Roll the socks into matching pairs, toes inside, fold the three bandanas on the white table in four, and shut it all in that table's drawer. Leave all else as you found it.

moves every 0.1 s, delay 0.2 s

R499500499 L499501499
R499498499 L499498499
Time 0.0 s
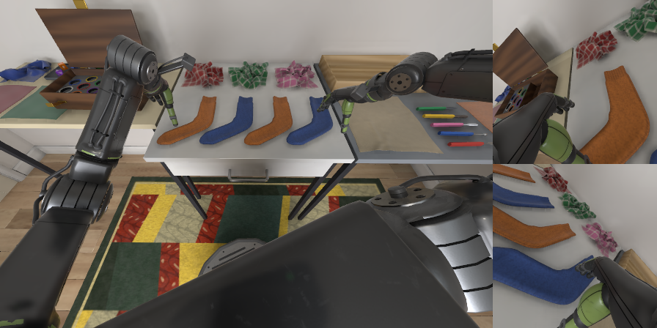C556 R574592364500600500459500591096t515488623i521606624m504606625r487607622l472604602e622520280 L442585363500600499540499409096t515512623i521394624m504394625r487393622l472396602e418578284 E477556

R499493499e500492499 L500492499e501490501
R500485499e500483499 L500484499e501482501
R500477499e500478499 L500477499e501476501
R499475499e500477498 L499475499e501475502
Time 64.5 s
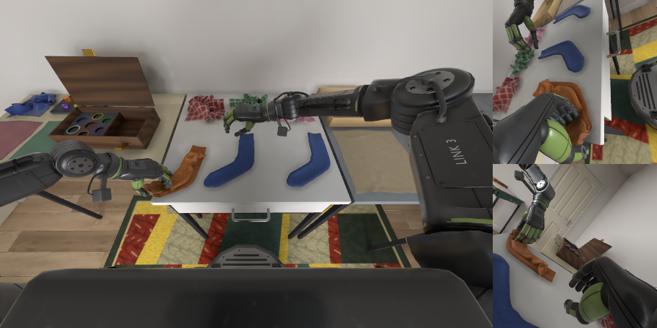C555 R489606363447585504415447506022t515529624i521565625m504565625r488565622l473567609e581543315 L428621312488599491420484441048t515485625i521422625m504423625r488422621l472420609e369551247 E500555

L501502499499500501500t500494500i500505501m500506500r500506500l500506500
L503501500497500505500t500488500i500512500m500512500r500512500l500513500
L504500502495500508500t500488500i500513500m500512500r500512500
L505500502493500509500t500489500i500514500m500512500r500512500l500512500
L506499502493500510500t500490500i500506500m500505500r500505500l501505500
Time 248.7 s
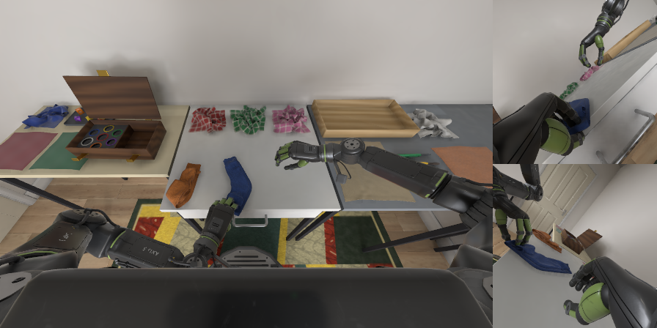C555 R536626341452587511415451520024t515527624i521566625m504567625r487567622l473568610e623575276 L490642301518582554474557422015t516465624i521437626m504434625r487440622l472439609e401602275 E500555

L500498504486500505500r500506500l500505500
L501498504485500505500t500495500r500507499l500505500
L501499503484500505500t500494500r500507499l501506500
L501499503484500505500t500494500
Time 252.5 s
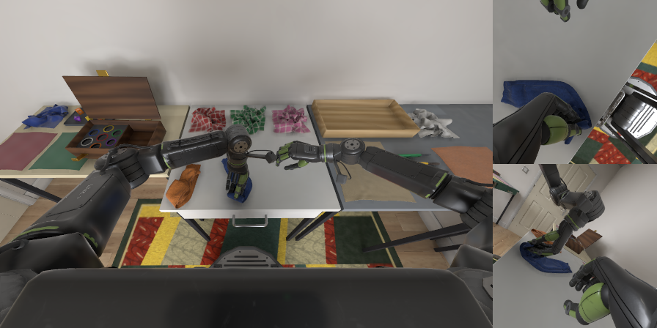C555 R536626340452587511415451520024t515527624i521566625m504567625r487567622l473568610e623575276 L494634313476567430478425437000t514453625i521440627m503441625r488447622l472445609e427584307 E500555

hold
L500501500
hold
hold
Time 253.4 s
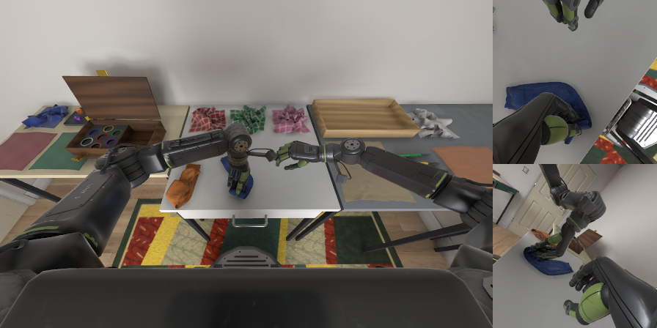C555 R536626340452587511415451520024t515527624i521566625m504567625r487567622l473568610e623575276 L495635317478573435477431431000t514454625i521440627m504440625r488446622l472445609e426584307 E500555

L500503501516500495500t501515499i500494500m500495501r500494500l501493500
L500503501516500495500t500507500i500498500m500496500
L500503501516500494500r500498500
L500503500516500494500
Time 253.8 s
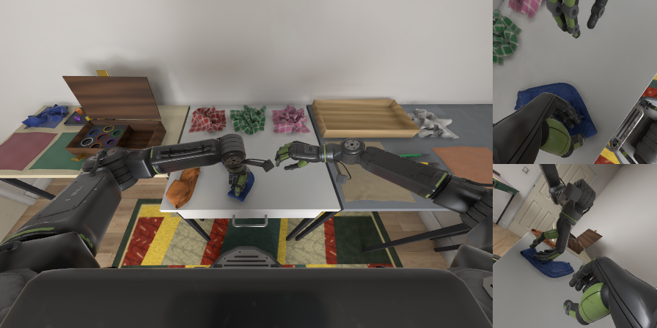C555 R536626340452587511415451520024t515527624i521566625m504567625r487567622l473568610e623575276 L496637318484587454472451417019t515469624i521435625m504436625r487436622l472434609e420584305 E500555

L499502499516500494500t500499500
L498501498516500494500
L498501497516500494500
L498501497517500495500m500501500
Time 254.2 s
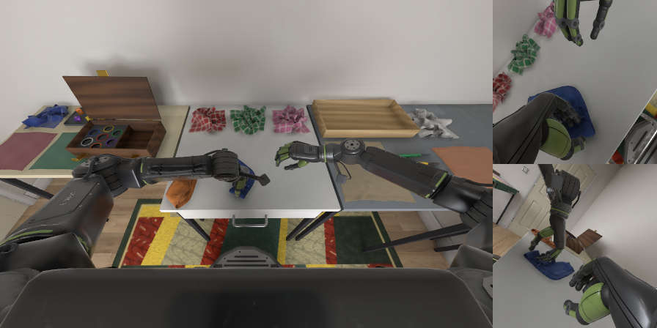C555 R536626340452587511415451520024t515527624i521566625m504567625r487567622l473568610e623575276 L496638320492597477469475408023t515472625i521435625m504433625r487434622l473432609e415586301 E500555

L499501496517500495500e491506491
L499501496515500495500
L499501497513500495500m500501500
L498500497512500495500
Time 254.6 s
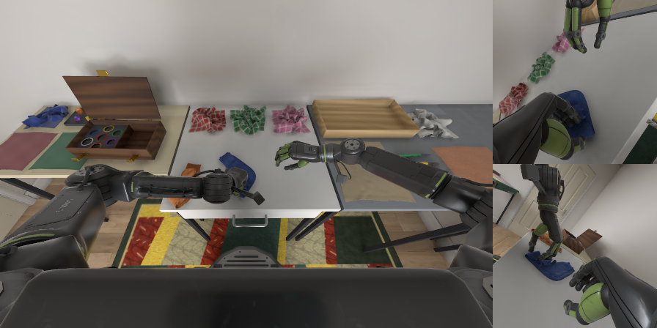C555 R536626340452587511415451520024t515527624i521566625m504567625r487567622l473568610e623575276 L496638320500600501468501405022t515472624i521435625m504434625r487434622l473432609e411589296 E500555

L498500497511500496500
L499501497510500497500
L499501498508500498500
hold
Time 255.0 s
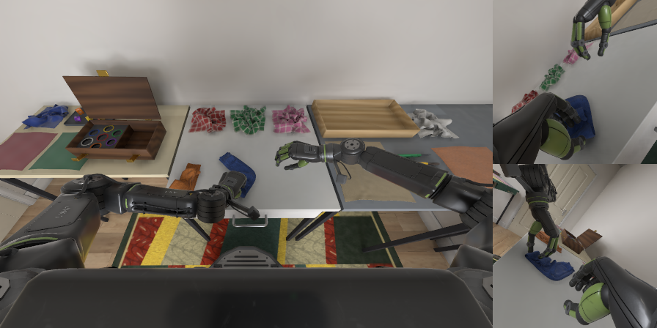C555 R536626340452587511415451520024t515527624i521566625m504567625r487567622l473568610e623575276 L496637320506598519469520407022t515472624i521435625m504435625r487434622l473432609e408593292 E500555

L499501499
hold
hold
L500497500495501501500t500506500i500494500m500494500r500494500l500494500
L500494500489501503500t500510500i500490500m500490500r500490500l500490500
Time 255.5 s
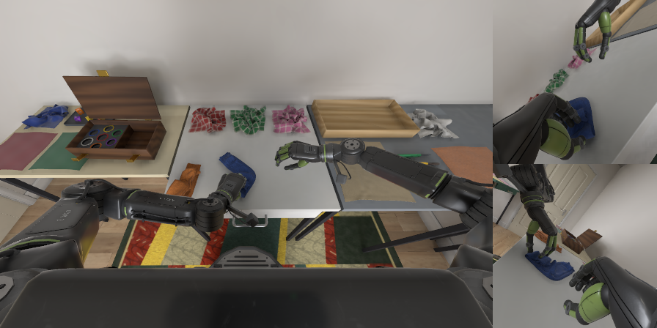C555 R536626340452587511415451520024t515527624i521566625m504567625r487567622l473568610e623575276 L496637319508596526469527409022t515472624i521435625m504435625r487434622l473432609e407594290 E500555

L501492502487500504500
L502494503487500504500e508485517
L502497504489500504500
L501501503491500503500
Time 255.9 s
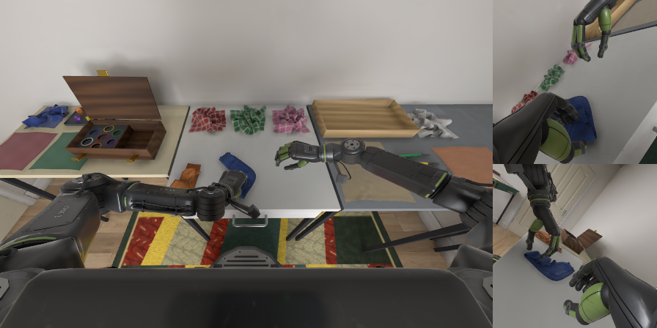C555 R536626340452587511415451520024t515527624i521566625m504567625r487567622l473568610e623575276 L496635320505599514468514406038t515480624i521426625m504426625r487426622l473423609e408591293 E500555

L499506501493500502500
L499509499495500502500
L499510498
L499509498
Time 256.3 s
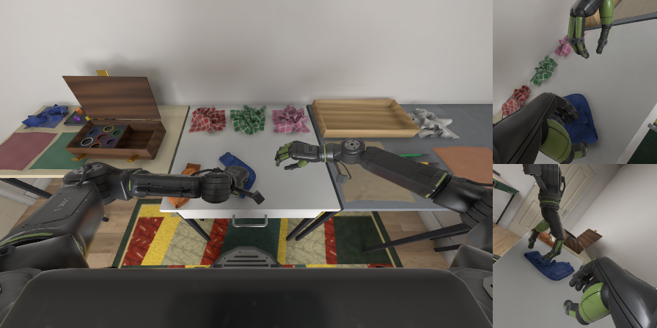C555 R536626340452587511415451520024t515527624i521566625m504567625r487567622l473568610e623575276 L497635320500600499468499405042t515482624i521425625m504425625r487424622l473422609e411588297 E500555

L499507498
L498505497
L497504494502500499500
L496504490504500498500
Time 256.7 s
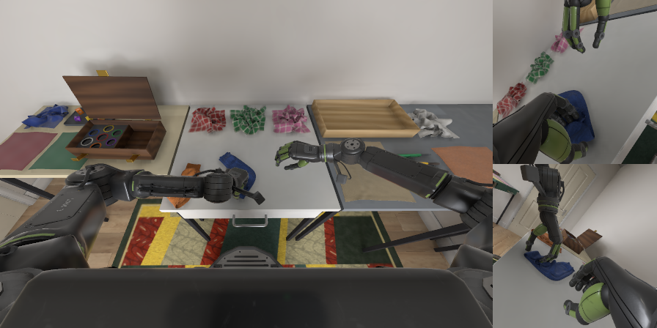C555 R536626340452587511415451520024t515527624i521566625m504567625r487567622l473568610e623575276 L497639320499600497468497405042t515482624i521425625m504425625r487424622l473422609e411589297 E500555

L495504487
L494503486
L494503485
L493503483500500500500
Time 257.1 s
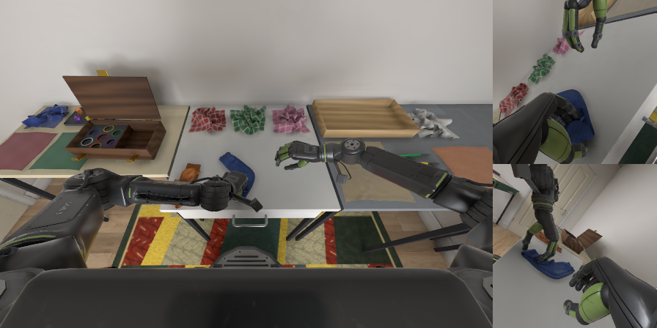C555 R536626340452587511415451520024t515527624i521566625m504567625r487567622l473568610e623575276 L496639317501600501468502405042t515482624i521424625m504424625r487424622l473422609e409590294 E500555

L492504481503500499500m500500501e493502493
L492505480506500498500
L492506480510500497500m500501501
L492508480514500496500m500501500
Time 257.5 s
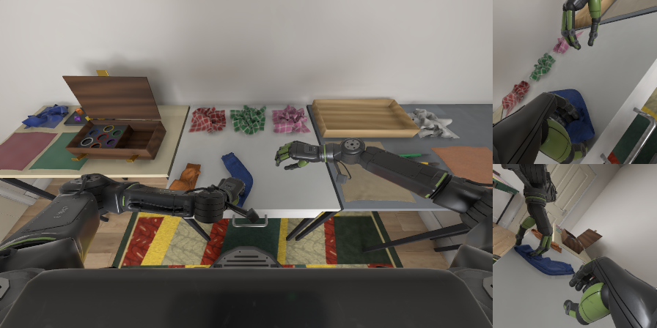C555 R536626340452587511415451520024t515527624i521566625m504567625r487567622l473568610e623575276 L493639311502600504468504405042t515482624i521424625m504424625r487424622l473422609e407592292 E500555

L492509481516500495500i499501500
L493509483516500494500i499502500
L494508486513500495500m500502500
L496506488509500497500i500502500e496506488
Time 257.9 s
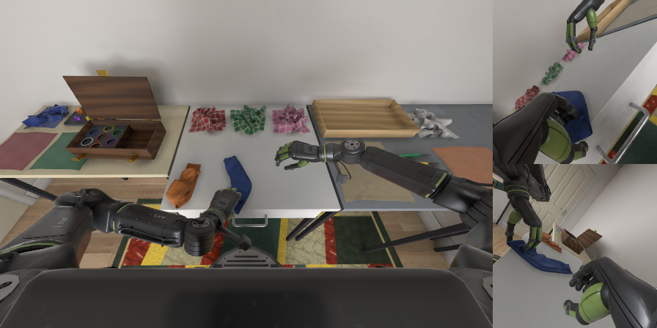C555 R536626340452587511415451520024t515527624i521566625m504567625r487567622l473568610e623575276 L491641304508597523469524408043t515482624i521424625m504424626r487424622l473422609e403597283 E500555

L497505492505500498500e498502495
hold
Lm500503499
hold
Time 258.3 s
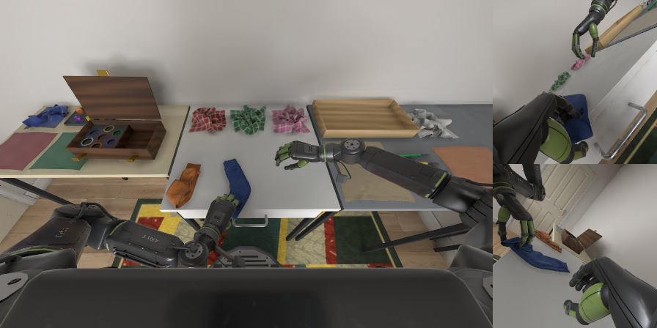C555 R536626341452587511415451520024t515527624i521566625m504567625r487567622l473568610e623575276 L490642300513592538470540413043t515482624i521424626m504423626r487424622l473422609e401600277 E500555

hold
Li501502500m501503500
hold
hold
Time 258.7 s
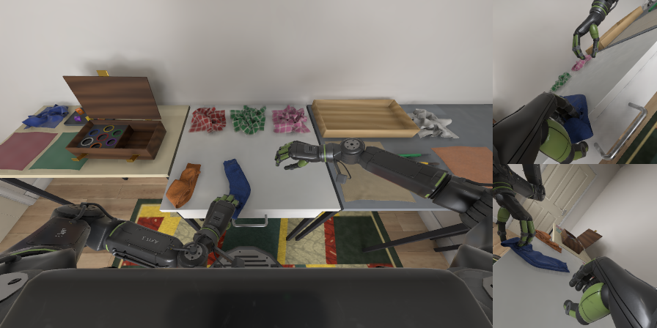C555 R536626341452587511415451520024t515527624i521566625m504567625r487567622l473568610e623575276 L490642300513592538470540413043t515482624i521424626m504424625r487424622l473422609e401600277 E500555

Li500502500
hold
L499504498501500500500m500503499
L499506498507500498500
L499508498513500496500
L499509497515500495500
L499509497514500495500i499501499m499503500
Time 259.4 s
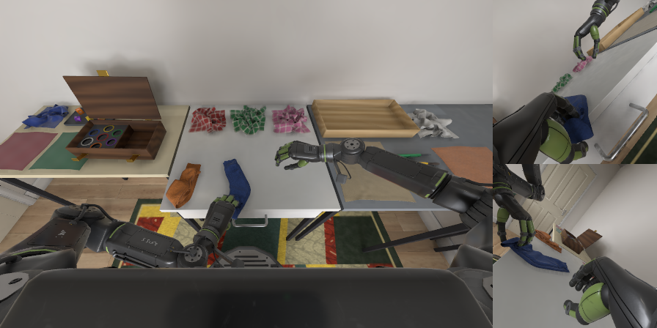C555 R536626341452587511415451520024t515527624i521566625m504567625r487567622l473568610e623575276 L490642300514589542471545415042t515482624i521425626m504425625r487424622l473422609e401601276 E500555

L499507498508500497500
hold
Lm500503500
hold
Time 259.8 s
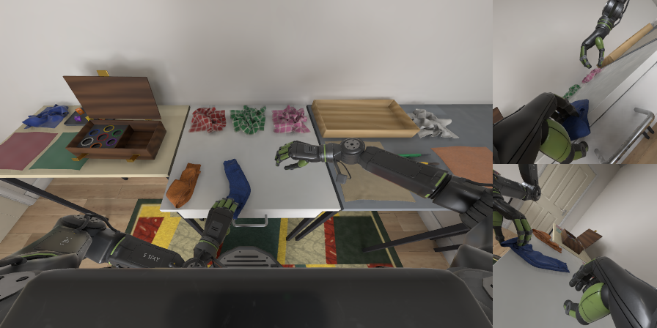C555 R536626341452587511415451520024t515527624i521566625m504567625r487567622l473568610e623575276 L490644300520579559475562426042t515482624i521424625m504424625r487424622l473422609e401604272 E500555

L499503500501500500500t500492500i500508500m500501500r500509500l500507500
L499504500504500499500t500488500i501511500r500512500l500511500
L499505501507501497500t500488500i501511500m501500500r500512500l500511500e502501501
L499504501507501497500t500499500i500501500m500502500r500502500l500502500
L500504501505500498500t500494498i500506498m500506499r500502499l500501500
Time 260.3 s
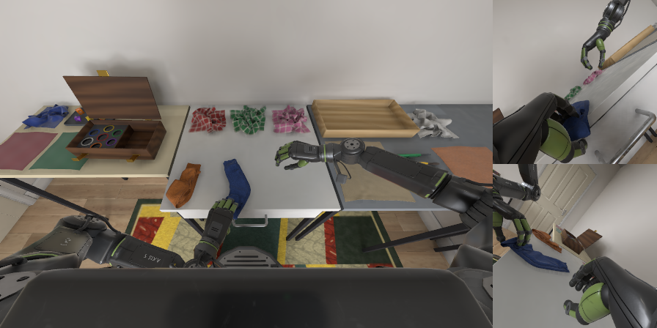C555 R536626341452587511415451520024t515527624i521566625m504567625r487567622l473568610e623575276 L490644301520576561475564428035t515476624i521427626m504425625r487431622l473428609e401605271 E500555

L500503501t501488496i499509498m500508499r500502499
L500501502499500501500t501485495i500511498m500507499
L500499503494500502500l500501500
L500499502491500503500i500508498m500504499r500502500l500502500
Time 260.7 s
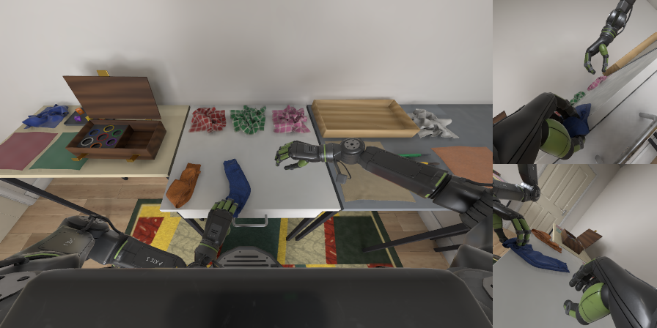C555 R536626341452587511415451520024t515527624i521566625m504567625r487567622l473568610e623575276 L490644302523570567477571433022t515467623i521431625m504429625r487434622l472432609e402605272 E500555

L500498502489500504500t500500501i500505499
L500498503487500505500t499506502i500502500m500501500
L500498503486500505500r500501500l500501500
L500498502486500505500t499503501r500501500l500502500
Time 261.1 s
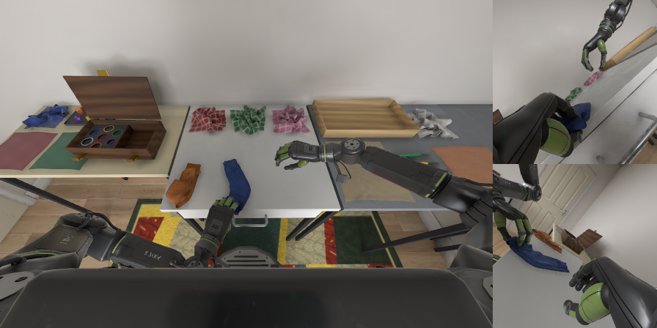C555 R536626341452587511415451520024t515527624i521566625m504567625r487567622l473568610e623575276 L491642302520578559475562426010t516459620i521436624m504433624r487436621l472434609e401603273 E500555

L500498502485500505500t500500501i500502500m500501501e502491514
L500499502485500506500t500497500m500501500
L500499502484500506500t500496499i500503499m500502500r500501500
L500499501484500506500t500495499i500504499m500503500r500502500l500501500
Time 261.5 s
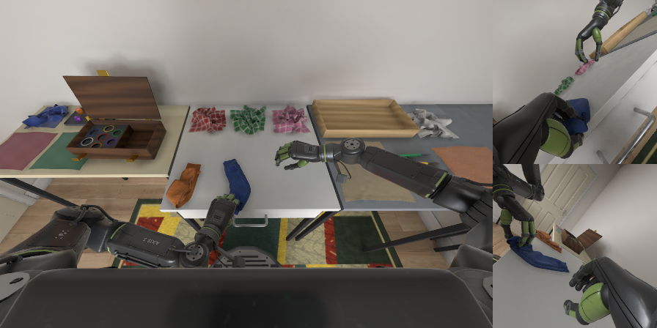C555 R536626341452587511415451520024t515527624i521566625m504567625r487567622l473568610e623575276 L491641303514590541471544415014t515464622i521436625m504433624r487438621l472436609e401600277 E500555

L500500501484500506500t501495499i499505499m500503500
L500500501484500506500t501495498e507489518
L500500501483500505500t501494498i500505499m500503499r500501500l500502500
L499501501485500505500t500494498i500505499m500503499r500501500
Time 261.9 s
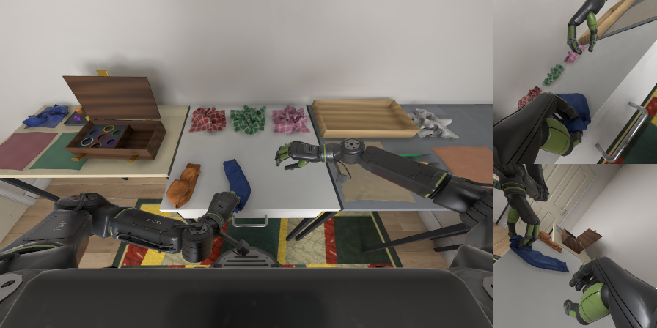C555 R536626341452587511415451520024t515527624i521566625m504567625r487567622l473568610e623575276 L491640303507598520468521408007t516459622i521439624m504436624r487439621l472437609e403597283 E500555

Li500505499
L499502499497500501500m500502500r500501500
Lr500501500l500501500
L499503498t500498499i500503499
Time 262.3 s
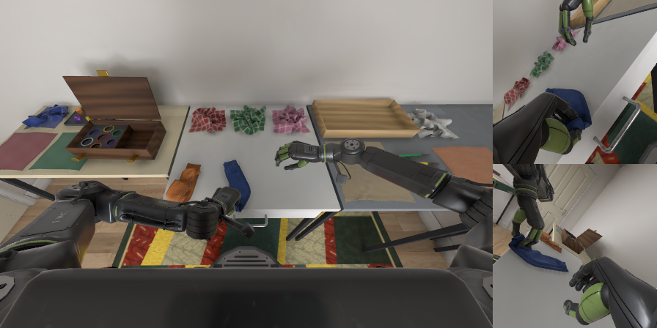C555 R536626340452587511415451520024t515527624i521566625m504567625r487567622l473568610e623575276 L491640303501600502467502405001t516456621i521441624m504438623r487441621l472439609e405594288 E500555

hold
L499503498500500501500t500507501i500497500m500495501r500494501l500494500
L499502497t499519503i500487501m500488501r500490501l499487501
L498502496t499525503i500482501m500485501r500486500l500484500
L498502496t499520502i500483501m500486501
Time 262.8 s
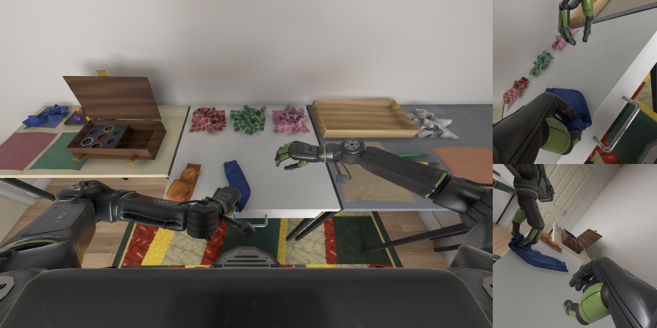C555 R536626340452587511415451520024t515527624i521566625m504567625r487567622l473568610e623575276 L491640303500600501467501405002t516457621i521441624m504439624r487441621l472439609e406594289 E500555

L498503496i500487501m500490501r500490500l501492499
L498502496i500491501m500493501
L498501496
L498499497498499501500
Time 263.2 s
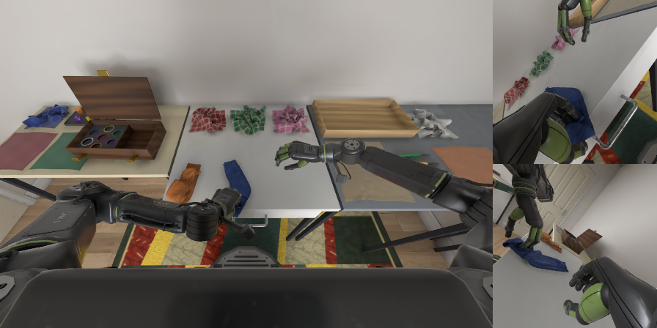C555 R536626341452587511415451520024t515527624i521566625m504567625r487567622l473568610e623575276 L491640302500600501467501406043t515482624i521424625m504423625r487426621l472423610e406594288 E500555

L498494497496499501500
L499489498495500501500i501500500m501501500
L500487501495500502500i500503500m500503500
L501487505496500502500i500504500m500504500
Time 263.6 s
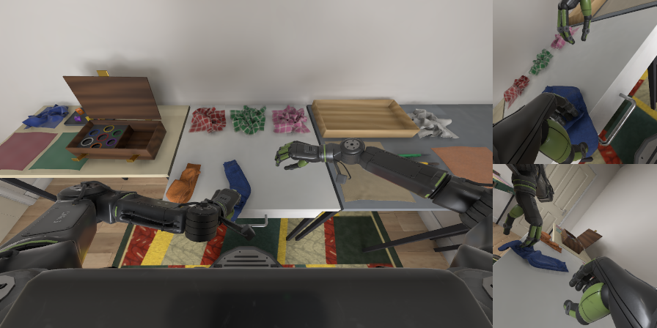C555 R536626341452587511415451520024t515527624i521566625m504567625r487567622l473568610e623575276 L490638300499600499468498405049t515483624i521418626m504419625r487423622l472420609e406594289 E500555

L503490511496500501500i500504500e506488514
L506494516495500501500
L507498519495500502500
L506501519494500502500
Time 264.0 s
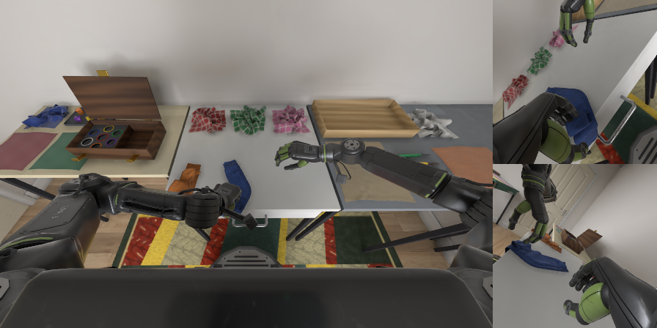C555 R536626340452587511415451520024t515527624i521566625m504567625r487567622l473568610e623575276 L491633302497600492468491406046t515483624i521422626m504422625r487423622l472420609e408591293 E500555

L505505517493500502500
L504509513491500503500
L503511509490500503500
L501510505491500503500
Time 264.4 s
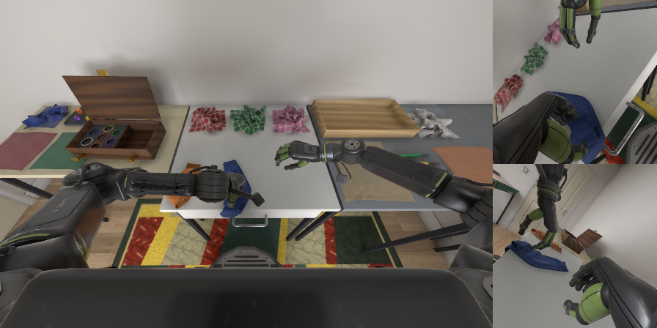C555 R536626340452587511415451520024t515527624i521566625m504567625r487567622l473568610e623575276 L493633310494598482469481407045t515483624i521423626m504423625r487423622l472420609e411588297 E500555

hold
hold
hold
L499501500500500500500
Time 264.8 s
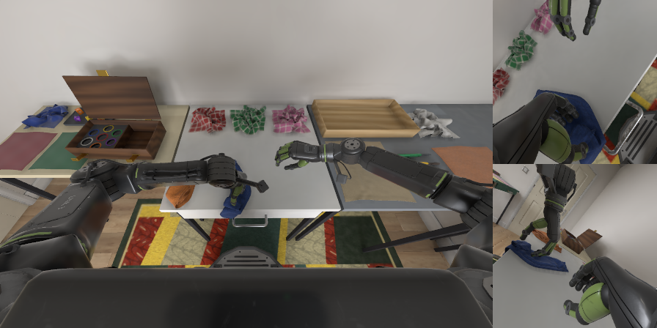C555 R536626340452587511415451520024t515527624i521566625m504567625r487567622l473568610e623575276 L494636312490595470469469410045t515483624i521423626m504423625r487423622l472420609e414588299 E500555

hold
hold
hold
L499503498
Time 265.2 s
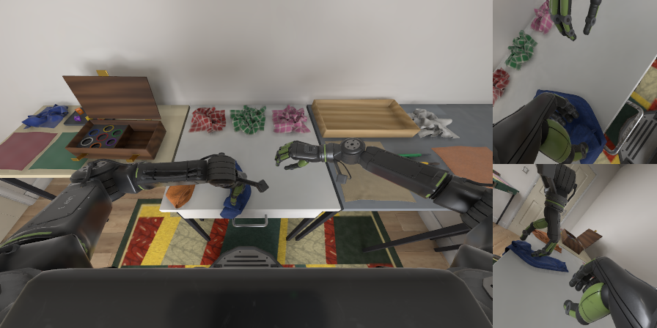C555 R536626340452587511415451520024t515527624i521566625m504567625r487567622l473568610e623575276 L494636313489595470469469410045t515483624i521423626m504423625r487423622l472420609e414588299 E500555

L499505498501500499500
L498506497502500499500
L498505496
L497503493502500499500
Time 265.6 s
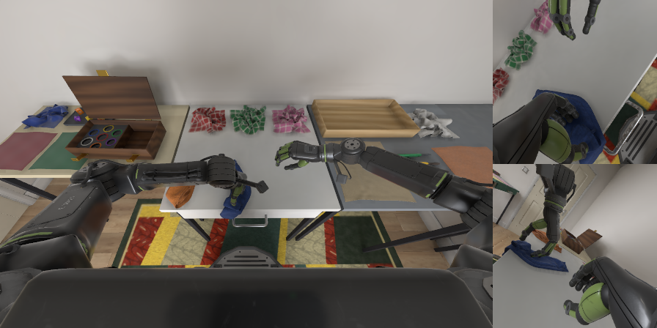C555 R536626340452587511415451520024t515527624i521566625m504567625r487567622l473568610e623575276 L494637312490595471469469410045t515483624i521423626m504423625r487423622l472420609e414588299 E500555

L496503489502500499500
L494503485502500500500
L493503484502500500500
L493503483502500499500i499500500
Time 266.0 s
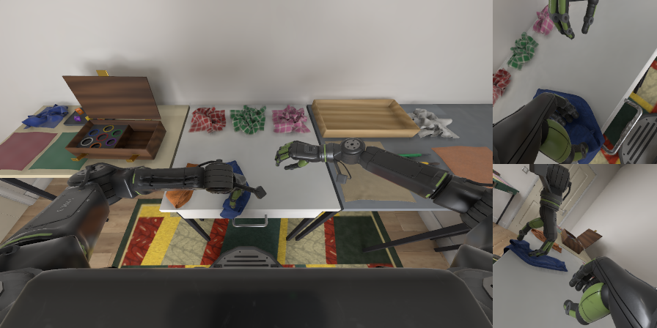C555 R536626340452587511415451520024t515527624i521566625m504567625r487567622l473568610e623575276 L494637310491596474469473409045t515483624i521423626m504423625r487423622l472420609e412589297 E500555

L493503482m500501500
L494503484501500500500e495500496
L495503486502500500500e496500497
L495503489502500499500
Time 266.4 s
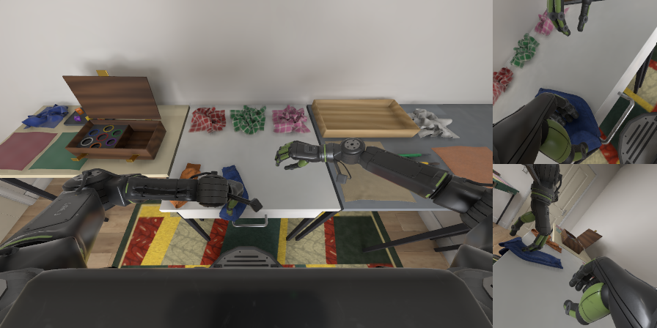C555 R536626340452587511415451520024t515527624i521566625m504567625r487567622l473568610e623575276 L491638304493597477468476408045t515483624i521423625m504423625r487423622l472420609e410591294 E500555

L496503491502500499500
Li501500500
Lm500499500
hold
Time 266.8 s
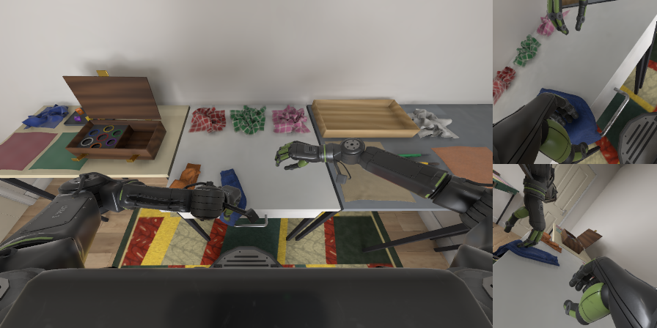C555 R536626340452587511415451520024t515527624i521566625m504567625r487567622l473568610e623575276 L490638300494598481468480407044t515483624i520423625m504424625r487423622l472420609e408592292 E500555

hold
hold
hold
Li500499500
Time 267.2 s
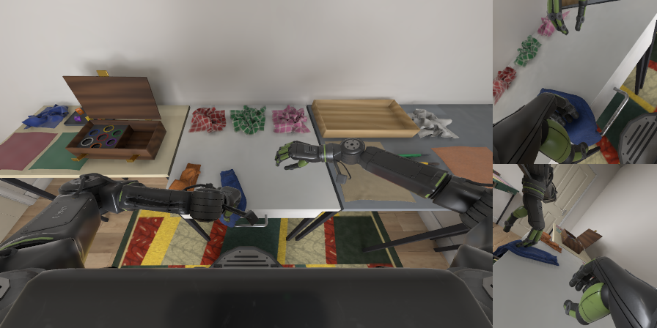C555 R536626340452587511415451520024t515527624i521566625m504567625r487567622l473568610e623575276 L490638299494598481468480407044t515483624i521424625m504423625r487423622l472420609e408592292 E500555

hold
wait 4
Li500499500
L499503500500499501500
L499503502500498501500
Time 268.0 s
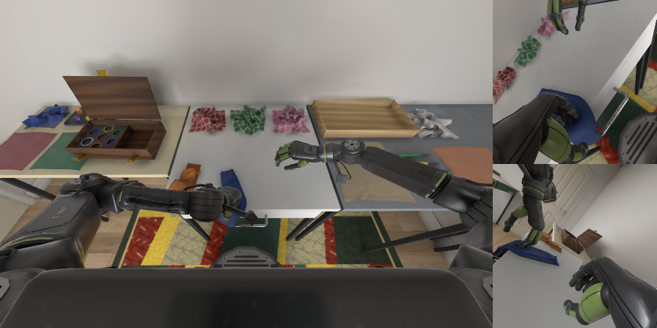C555 R536626340452587511415451520024t515527624i521566625m504567625r487567622l473568610e623575276 L490638299494598481468480407045t515483624i521423625m504423625r487423622l472420609e408592292 E500555

L498504506502497500500
L498504509504496499500
L499504512504494499500i500497500
L499504513504493499500m500498501
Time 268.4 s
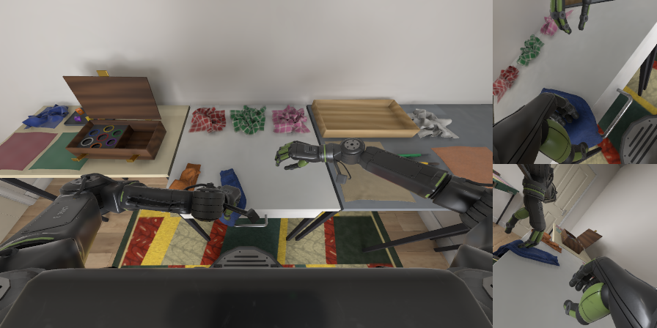C555 R536626340452587511415451520024t515527624i521566625m504567625r487567622l473568610e623575276 L490639302494598483471482406044t515483624i521425625m504424625r487423622l472420609e408592292 E500555

L500504513504493499500i500497501
L500504512504493499500i500497501
L499504510504495500500
L499504507503496500500
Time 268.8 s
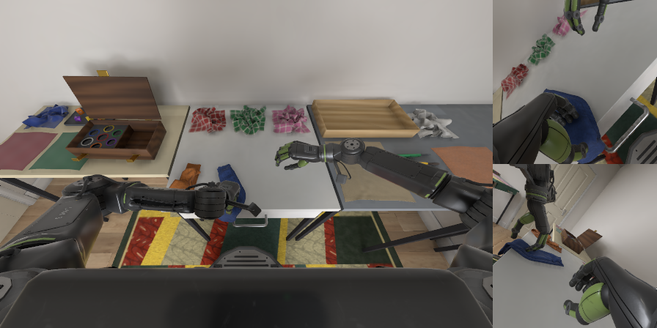C555 R536626341452587511415451520024t515527624i521566625m504567625r487567622l473568610e623575276 L490639307498599489480489403044t515483624i521424625m504424625r487423622l472420609e409593292 E500555

hold
L499503501i500497500
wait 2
Li500497501m500497501
hold
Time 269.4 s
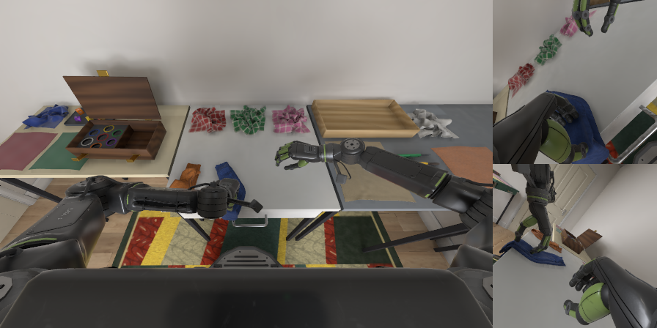C555 R536626341452587511415451520024t515527624i521566625m504567625r487567622l473568610e623575276 L490639310498600493485493401045t515483624i521423625m504424625r487423622l472420609e410594292 E500555

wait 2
Li500498500
L499504500
L499503503497500500500m499499500
L499502507496500500500
L498502511
L498503513e499492506
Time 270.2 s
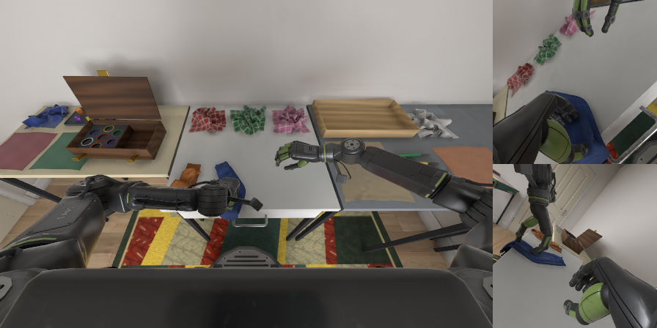C555 R536626341452587511415451520024t515527624i521566625m504567625r487567622l473568610e623575276 L490639311499600491484491402045t515483624i521423626m504423625r487423622l472420609e410594292 E500555

L499503515m500499500
L499503516
L499503517m501499500
L499503517i501498500
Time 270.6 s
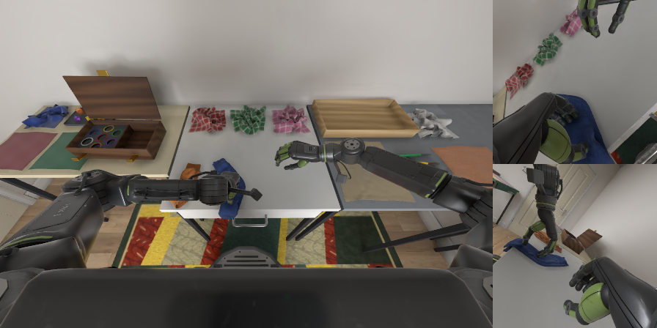C555 R536626341452587511415451520024t515527624i521566625m504567625r487567622l473568610e623575276 L490639317499599490485490402045t515483624i521423626m503423625r487423622l472420609e409591294 E500555

L499503516
L499503515
L499503513i500498500m500498501
L498503511
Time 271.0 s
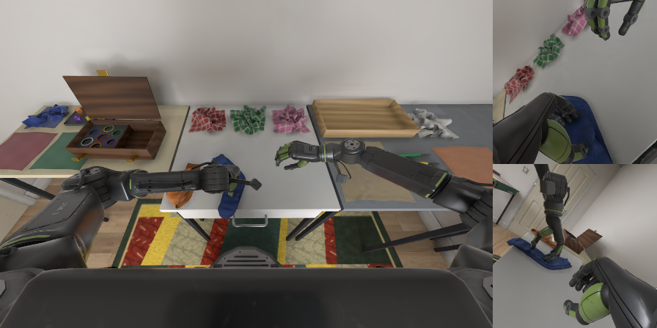C555 R536626341452587511415451520024t515527624i521566625m504567625r487567622l473568610e623575276 L490639324498599490485490402044t515483624i522423625m504423625r487423622l472420609e410590295 E500555

L498503508
L499503505
L499503503
Li499498500
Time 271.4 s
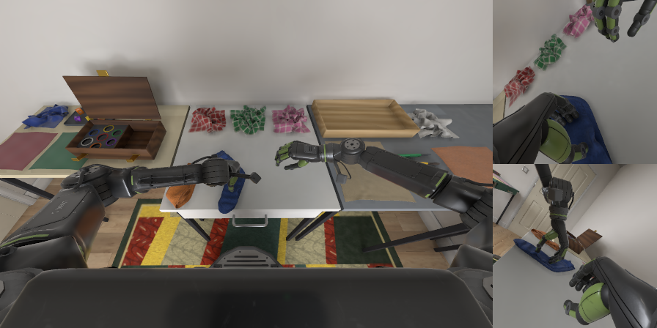C555 R536626340452587511415451520024t515527624i521566625m504567625r487567622l473568610e623575276 L490639329498599490484490402045t515483624i521423625m504423625r487423622l472420609e410589296 E500555

hold
hold
L499495492500500500500i500498501
L498489485501501500500
L497489481503502500500m499500500
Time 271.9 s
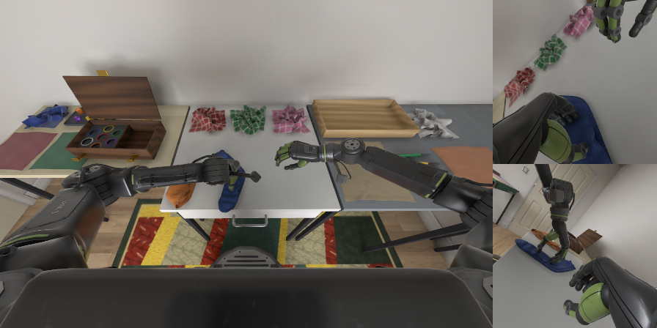C555 R536626340452587511415451520024t515527624i521566625m504567625r487567622l473568610e623575276 L490639329499599490484490402045t515483624i521423625m504423625r487423622l472420609e410589296 E500555

L496493478503502500500i500502499m500501499e493498497
L495497476504502499500e493500495
L494500476504502499500i500502500m500501500e492502493
L494503476505502499500e492504490
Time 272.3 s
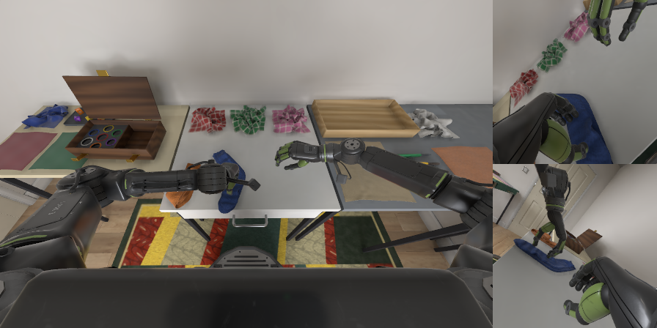C555 R536626340452587511415451520024t515527624i521566625m504567625r487567622l473568610e623575276 L489635322498600493482493402046t515483624i521422626m504422626r487423622l472420609e408588295 E500555

L494504476506502499500
L494505477507502499500
L494507479509502498500
L495510482512501497500
